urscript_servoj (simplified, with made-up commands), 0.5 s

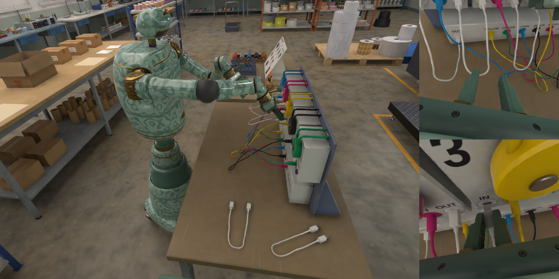R joints 97 14 -107 71 77 -67 90, 674 -80 1071, 65 -1 -76, 1 -100 2, 15. L joints 47 23 -42 125 72 -124 80, 485 90 1104, 62 -22 -75, -35 -94 -2, 32. Torso joints 409. Base. Camera 526 -1124 1674, -17 80 -58, 98 17 -5
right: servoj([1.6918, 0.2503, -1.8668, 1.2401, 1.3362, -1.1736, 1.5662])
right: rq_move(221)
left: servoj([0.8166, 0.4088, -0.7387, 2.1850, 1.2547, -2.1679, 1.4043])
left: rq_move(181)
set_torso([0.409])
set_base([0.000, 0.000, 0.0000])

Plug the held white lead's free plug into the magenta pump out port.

right: servoj([1.6757, 0.2216, -1.8537, 1.1563, 1.3490, -1.1475, 1.5012])
right: rq_move(254)
left: servoj([0.8162, 0.4090, -0.7374, 2.1807, 1.2526, -2.1628, 1.3987])
set_base([0.000, 0.000, 0.0001])
